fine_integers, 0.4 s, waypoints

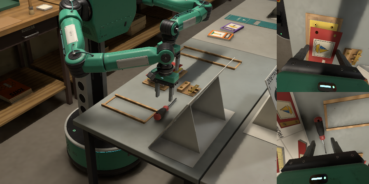R 691 -244 83, -1 2 -100, -98 -18 0, 54. L 508 15 68, 2 1 -100, 100 9 2, 94. Base. Camera 1470 -1242 897, -58 62 -53, 73 68 0
69121,-24351,8301,-24075,20022,273,5381,50755,1506,6816,21092,23158,288,9415,0,0,0

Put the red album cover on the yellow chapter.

69120,-24313,8313,-24086,20012,265,5381,50252,486,5563,20654,23597,146,9005,-13,4,1
